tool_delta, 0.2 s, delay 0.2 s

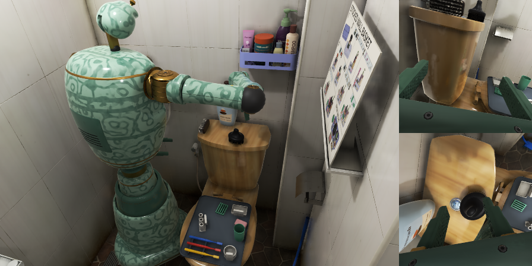R 165 745 1135, 17 96 22, 20 18 -96, 51. L -250 991 1219, 99 0 -12, -12 1 -99, 106. Base. Camera 1228, -4 60 80, 100 7 0

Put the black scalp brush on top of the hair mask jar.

R445509533507521438500 L500500500
